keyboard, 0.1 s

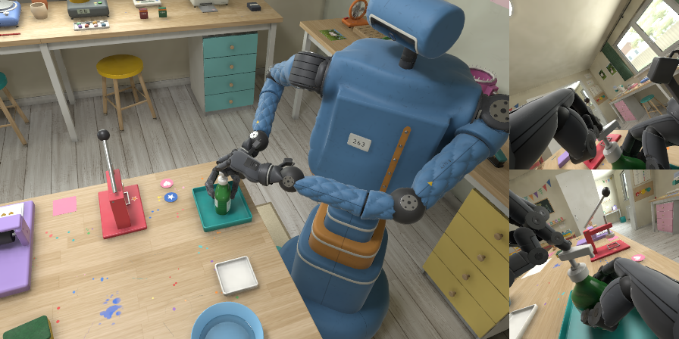R -52 873 835, -3 54 -84, -100 1 4, 43, tips 16 16 124, 26 74 124, 6 75 125, -15 74 121. L -50 758 828, -66 69 29, 67 72 -19, 0, tips 24 -43 81, 23 -46 123, 6 -44 75, -13 -40 67. Camera 938, 4 67 74, 100 -6 0

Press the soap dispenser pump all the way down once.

R> x15 L> d1 r18 s3
